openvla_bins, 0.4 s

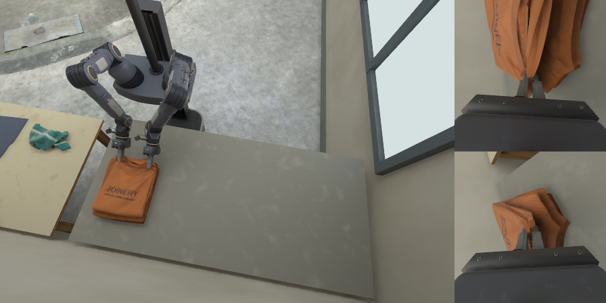R -607 43 1241, -19 95 23, 11 -21 97, 8. L -436 81 1231, -19 95 23, 12 -21 97, 8. Base. Camera 2069, 4 -38 -92

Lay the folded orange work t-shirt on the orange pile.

127 127 126 128 128 128 12 128 127 127 128 128 128 11 128 128 128
